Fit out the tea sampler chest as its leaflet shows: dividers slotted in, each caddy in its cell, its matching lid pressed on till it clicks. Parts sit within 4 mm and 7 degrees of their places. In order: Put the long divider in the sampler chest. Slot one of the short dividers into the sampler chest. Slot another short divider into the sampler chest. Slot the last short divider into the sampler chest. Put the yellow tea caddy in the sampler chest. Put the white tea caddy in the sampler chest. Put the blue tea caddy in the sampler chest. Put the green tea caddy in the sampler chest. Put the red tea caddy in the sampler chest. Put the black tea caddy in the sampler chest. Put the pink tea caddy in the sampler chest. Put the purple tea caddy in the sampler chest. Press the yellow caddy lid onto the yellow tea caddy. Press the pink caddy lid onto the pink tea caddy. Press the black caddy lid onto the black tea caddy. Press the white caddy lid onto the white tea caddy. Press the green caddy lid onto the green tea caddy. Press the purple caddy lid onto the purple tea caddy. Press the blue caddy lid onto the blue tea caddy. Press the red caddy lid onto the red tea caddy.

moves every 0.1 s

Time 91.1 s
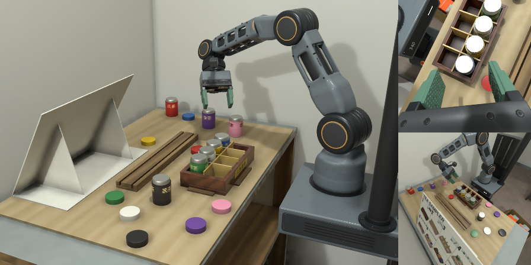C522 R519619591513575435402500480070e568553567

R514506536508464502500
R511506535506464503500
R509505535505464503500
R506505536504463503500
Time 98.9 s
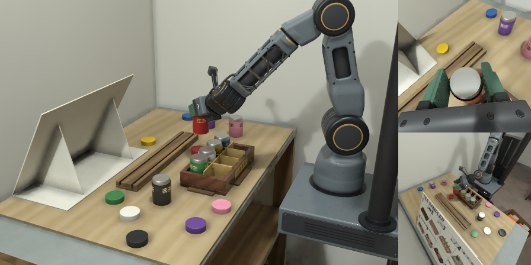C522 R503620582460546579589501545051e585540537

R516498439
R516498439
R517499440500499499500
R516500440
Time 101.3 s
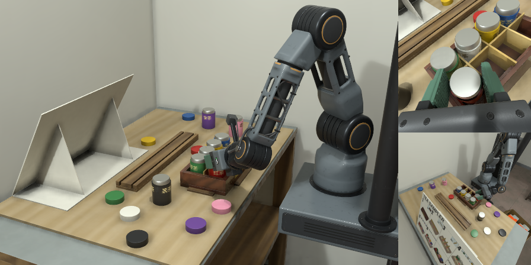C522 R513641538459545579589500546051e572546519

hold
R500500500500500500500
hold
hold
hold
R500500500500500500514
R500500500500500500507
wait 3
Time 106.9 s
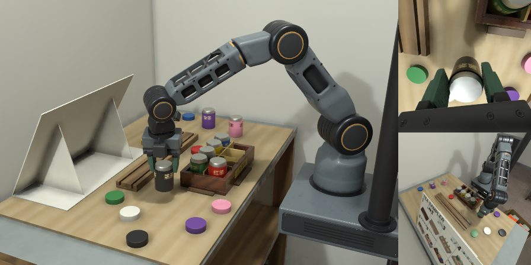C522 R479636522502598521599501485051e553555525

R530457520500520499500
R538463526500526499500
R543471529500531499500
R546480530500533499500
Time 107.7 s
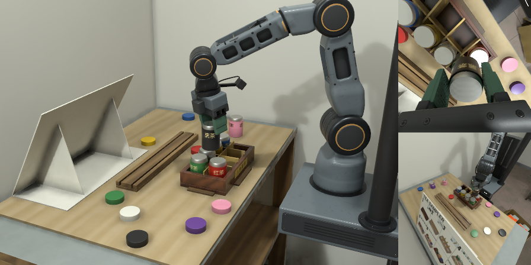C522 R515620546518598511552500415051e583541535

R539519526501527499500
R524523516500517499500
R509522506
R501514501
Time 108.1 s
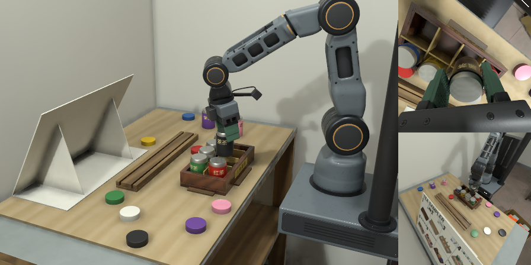C522 R523629551521598507534500406051e587540536

hold
R500500500
hold
hold
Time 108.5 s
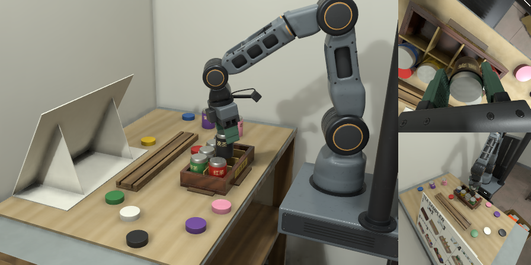C522 R523629551520598507534500406051e586540537

hold
R502505501
R503511501
R502513501
R500513501
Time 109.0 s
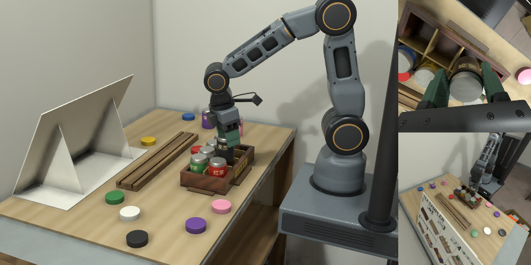C522 R524633551521598507534500406051e585540537

R500516501
R500520500
R500520500
R500518500
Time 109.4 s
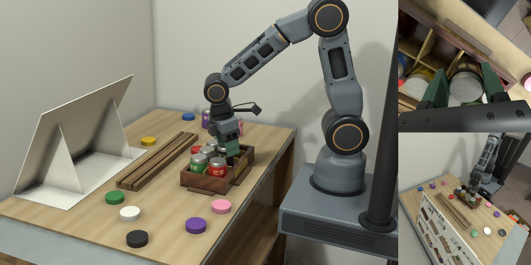C522 R524641551521598507534500406051e581541537

R500514500
R500510500
R500505500
hold
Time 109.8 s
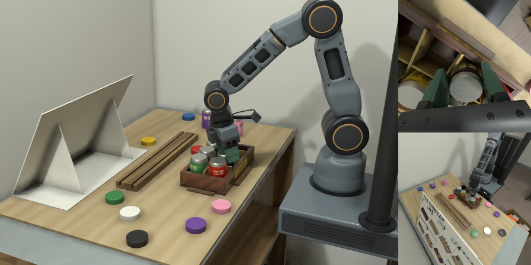C522 R524645551520598507534500406051e578542538

hold
R500501500500500500514
R500501500500500500507
hold
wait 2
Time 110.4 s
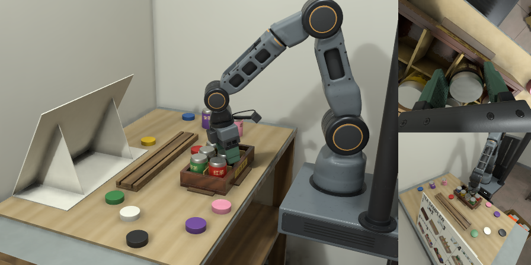C522 R524645551520598508534500406058e578542538

R500500500
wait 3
R500484500
R501471504500501500512
R504472523500504500500
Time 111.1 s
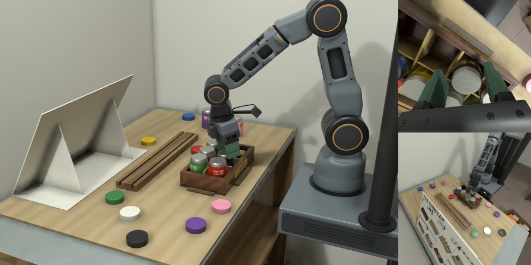C522 R524639552520598507534500406058e582541537

R508482545500507500500
R510490558500510500500
R511495561501511500500
R511498561501511500500
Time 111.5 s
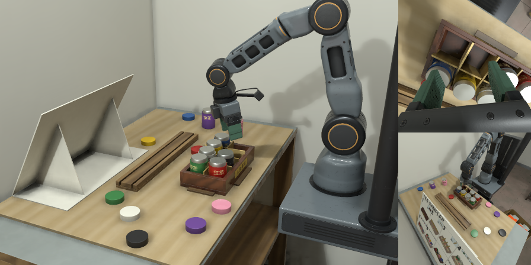C522 R528634573521598505521500402070e584541542

R511499561501510500500
R511500561501510500500
R511501561501510500500
R511502562501510500500
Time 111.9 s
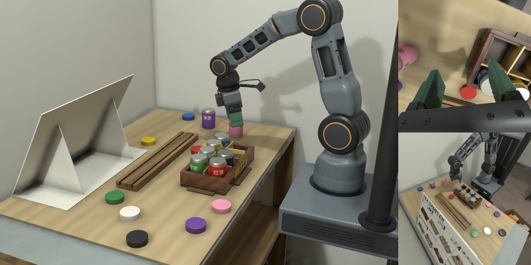C522 R533634598521598502506500400070e580543551

R511503561501509500500
R510505561500508500500
R510506559500507500500
R509506552501506500500
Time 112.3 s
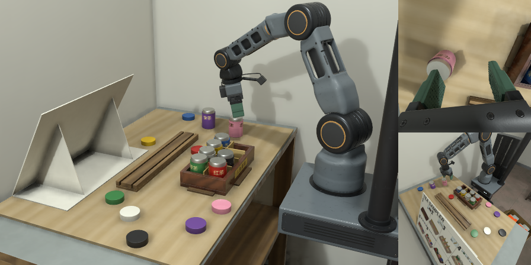C522 R537635623521598499494500400070e575549565

R507506540
R504505523
hold
hold
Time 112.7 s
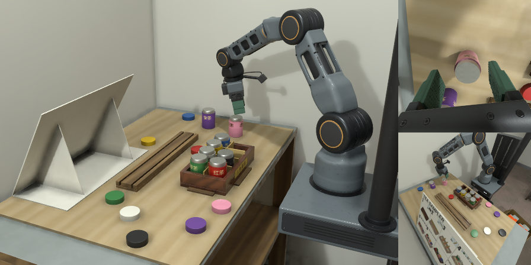C522 R540637634521598499491500400070e574553571

hold
hold
R500500500500501500500
R500505500
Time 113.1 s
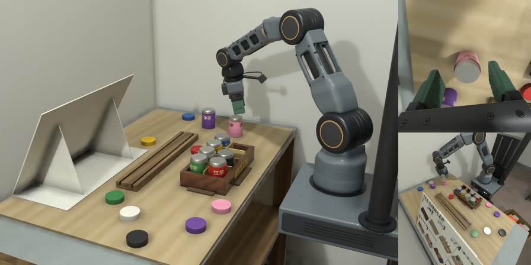C522 R540637634521598499491501400070e574553571

R500513499
R500520499500500499500
R501522499
R500519500500500500493
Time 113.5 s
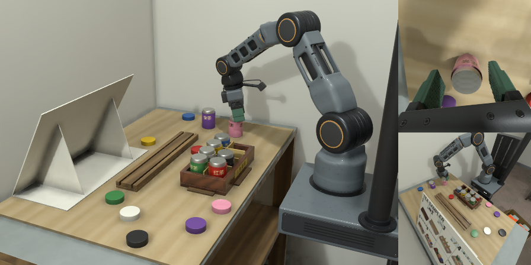C522 R540644633522598499491501400070e572555573

R500513500
R500508500
hold
hold
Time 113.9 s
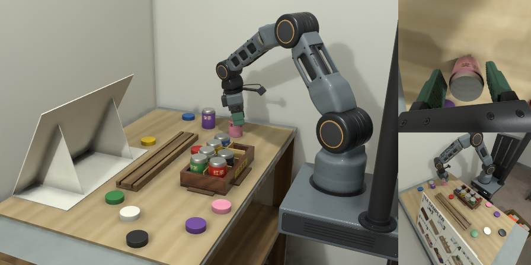C522 R540648633521598499491501400063e572556575

R500499500500500500478
hold
hold
R500500500
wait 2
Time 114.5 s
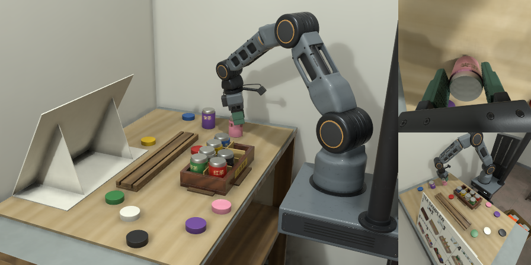C522 R540648633521598499491501400051e572556575

R500494500
R500486499
R499471492500499500500
R498459483500497500500
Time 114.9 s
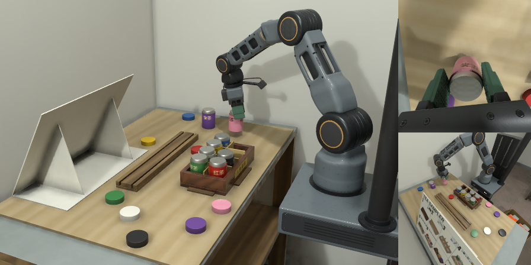C522 R539640631521598499492501400051e573554572

R496455470500495500500
R495460459500493500500
R493468450499491500500
R493475445499490500500
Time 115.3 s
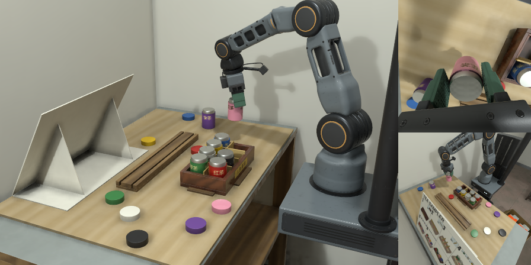C522 R537625617521598501501501400051e580545557

R493483443499489499500
R492489441500489499500
R492494440499489500500
R492499439499489500500
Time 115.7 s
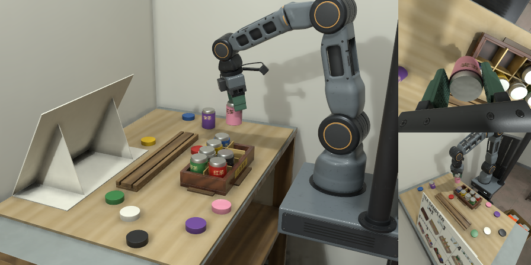C522 R533620589521598505519501402051e587540544

R492505440499489500500
R492511442499490500500
R494519452499492500500
R496524464499494500500
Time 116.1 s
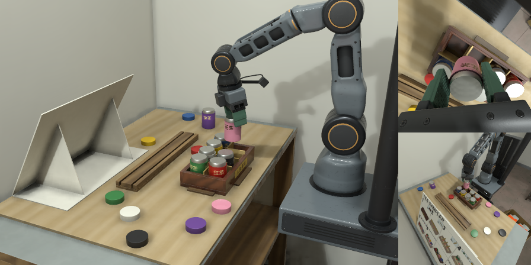C522 R530625568520598508532501405051e592539538

R497519480
R498510493
hold
hold
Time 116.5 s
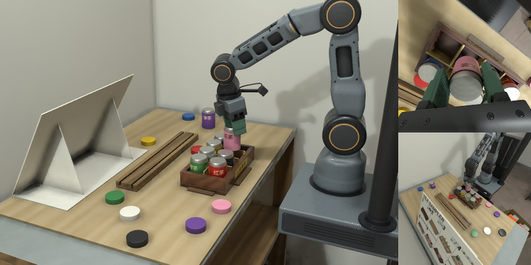C522 R530629565520598508533500406051e590539538

R500500500
hold
R500501500
R501505500
R502509500
R501511500
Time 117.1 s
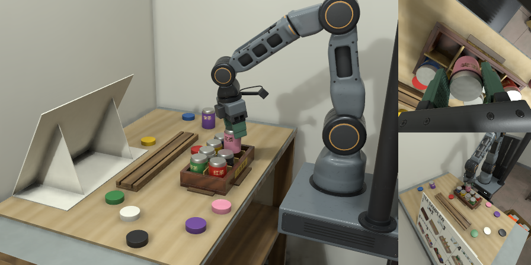C522 R530632564520598508533500406051e589540538

R500512500
R500516500
R500520500
R500521500
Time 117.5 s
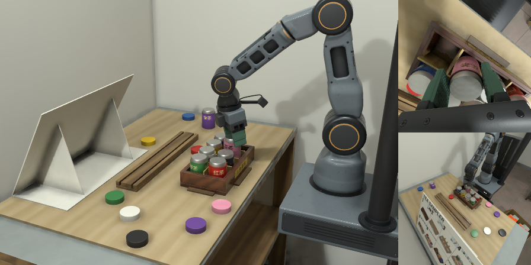C522 R530639564520598507533500406051e586540539

R501519500
R500514500
R500510500
R500505500
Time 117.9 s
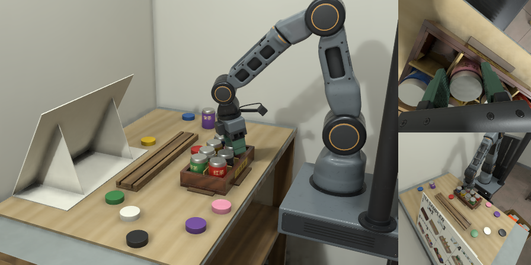C522 R530645564520598508533500406051e582541541

hold
hold
R500501500500500500515
R500501500500500500507
hold
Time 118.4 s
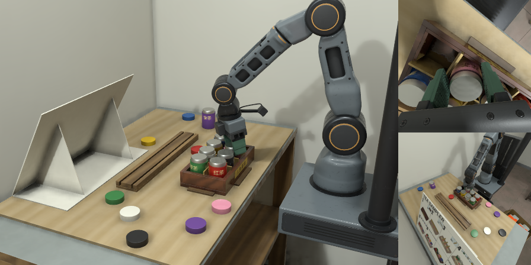C522 R530645564520598508533501406051e582541541

hold
hold
hold
hold
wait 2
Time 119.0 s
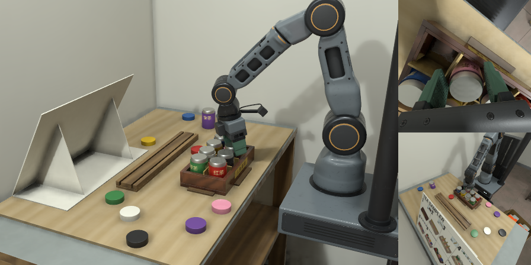C522 R530645564520598508533501406058e581541541

R500486500
R499473504500502500513
R495470523500512501500
R491476545499523503500
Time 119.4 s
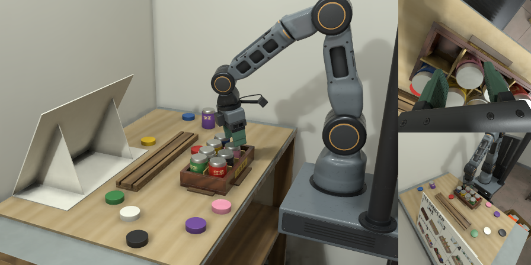C522 R529637568520598506527501404058e585540540

R488483559499531504500
R487490562500535505500
R486495564501537505500
R486498566502537505500
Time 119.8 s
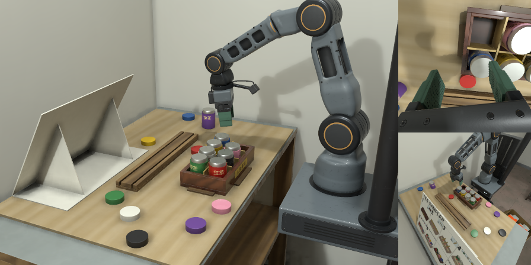C522 R524631593514599497479500402071e579543550

R486500566502536504500
R486502565503535504500
R486504566504533504500
R487506566504532504500
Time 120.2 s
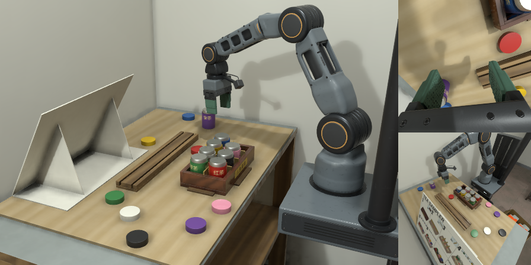C522 R519632620506600496434501425071e571551565

R486509566504530503500
R487511564503526502500
R489513555503519502500
R491514543502512501500
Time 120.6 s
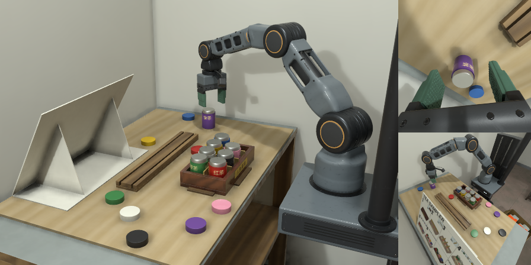C522 R515636646502600498411501454071e564566582

R494509524
hold
hold
hold
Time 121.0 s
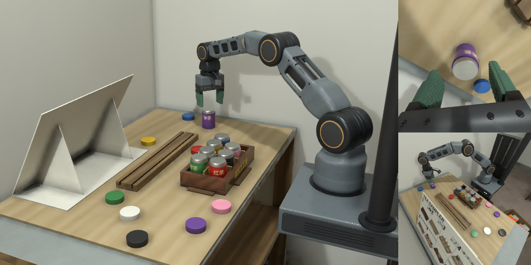C522 R513638652502600499409501458071e562572586

R500501500
hold
R500505500
R501513500501501501500
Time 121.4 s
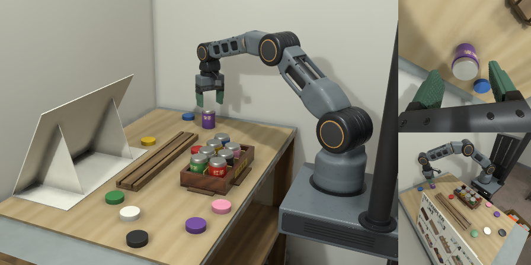C522 R513639652502600499409501458071e562572586

R501520499
R501521499
R500519500500500500492
R499513501
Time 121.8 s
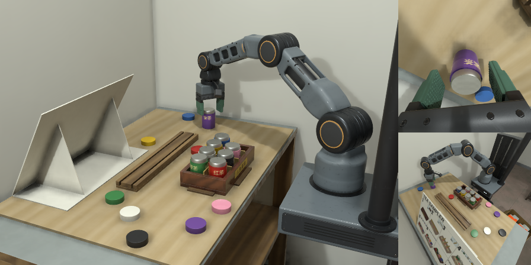C522 R513647652501600500409501458071e562573587

R500508500
hold
hold
hold
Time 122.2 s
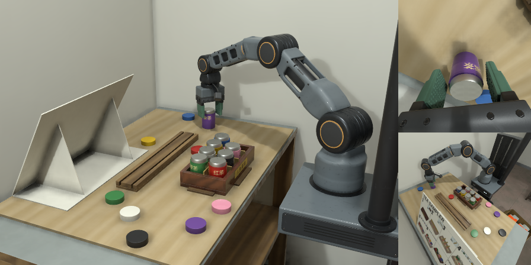C522 R513649652501600500409501458063e561574587

R500500500500500500478
hold
hold
hold
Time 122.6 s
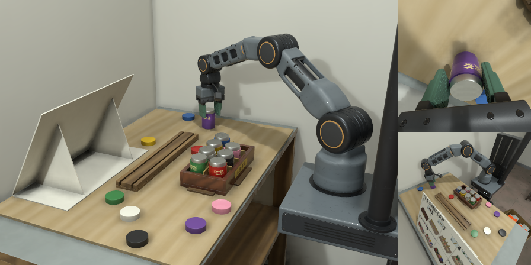C522 R513649652501600500409501458051e561574587

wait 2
R500494500
R501486498500499500500
R503471490500495500500
R506461480500490500500
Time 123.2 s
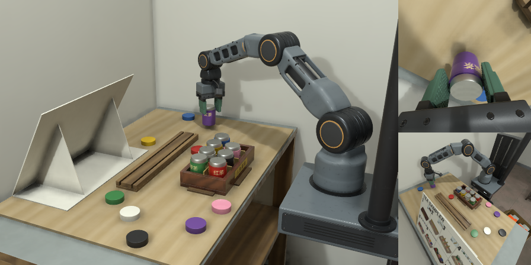C522 R514643651501600500410501456051e562570585

R510459467500482500500
R514465456500475500500
R516472448500470499500
R517478445499468499500
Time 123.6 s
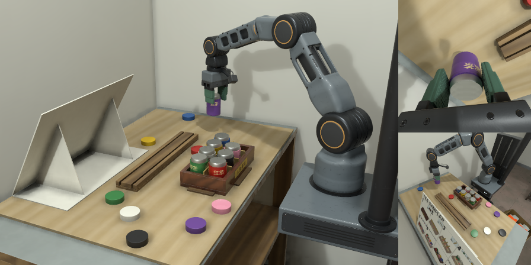C522 R519628634501600501429501429051e570554571

R517484444499467499500
R518488443499466500500
R519491442500466500500
R519494441500465500500
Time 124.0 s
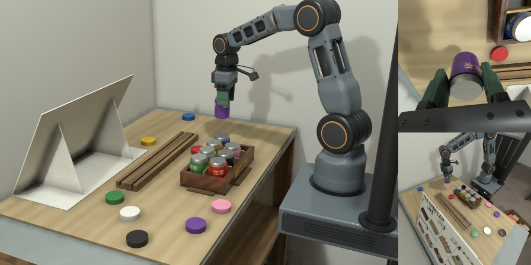C522 R526623610500600501470501405051e582543553

R518496442499465499500
R518499442499466499500
R518504443499468500500
R517509448499471500500
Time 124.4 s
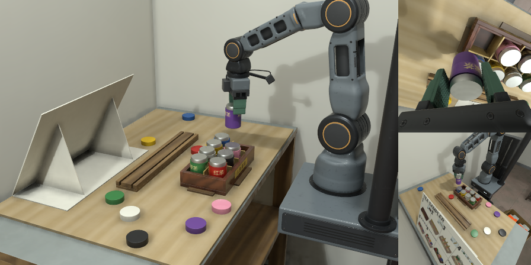C522 R533622586500600501518501402051e595539538

R510518467499482500500
R504523488
R500517499500499500500
hold
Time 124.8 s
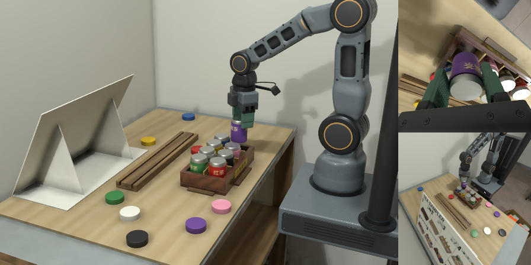C522 R536630578501600500534500406051e598539536

hold
hold
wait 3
R499500500
hold
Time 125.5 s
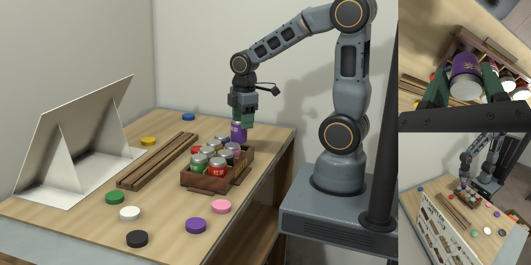C522 R536630578500600501534501406051e598539536

hold
hold
R501505500
R502510500
R501512499
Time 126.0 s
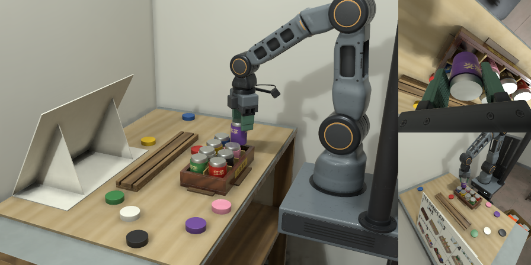C522 R536632578500600501534501406051e597539537

R500513499
R500516500
R500520501
R501520500
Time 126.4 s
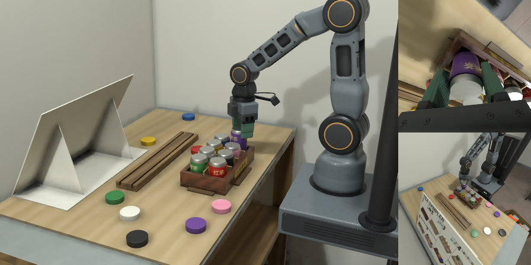C522 R536639578500600501534501406051e593539539

R501519500
R500514500
R500510500
R500505500
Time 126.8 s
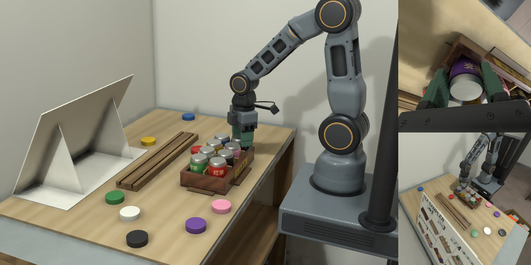C522 R536645578500600501534501406051e589540542

hold
hold
R500500500500500500515
R500500500500500500506
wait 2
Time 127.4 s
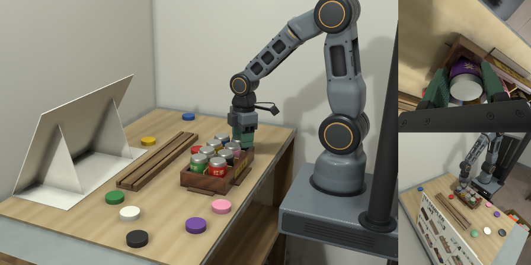C522 R536646578500600500534500406052e589540542

hold
hold
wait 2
R500487500
R497474502500498499513
